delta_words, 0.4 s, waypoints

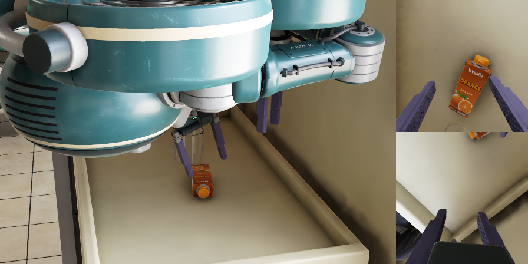R 141 404 1070, 0 100 0, 56 0 83, 46. L 21 552 1199, 26 96 12, -83 29 -48, 80. Camera 1631, 0 37 93, 100 0 0

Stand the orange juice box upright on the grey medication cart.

L left 5 down 4 away 6 tipaway 14 cw 15 tipleft 16
